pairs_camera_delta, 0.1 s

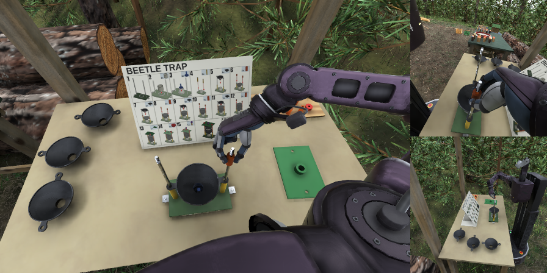R 55 48 424, -8 88 47, -99 -12 7, 12, tips 13 25 104, 20 49 105, 6 50 105, -9 36 47, -19 36 43. Base. Camera 634, 0 -55 -84

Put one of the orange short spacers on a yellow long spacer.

position x=+0 y=+31 z=+47 rotation rx=+0.2 ry=+0.1 rz=+0.0 grip=-12 thumb thumb_x=+1 thumb_y=+9 thumb_z=-2 index index_x=+0 index_y=-2 index_z=-1 middle middle_x=+0 middle_y=-5 middle_z=-2 ring ring_x=+0 ring_y=+0 ring_z=+0 little little_x=+0 little_y=+0 little_z=+0 | base forward=+0 left=+0 turn_left=+0.0
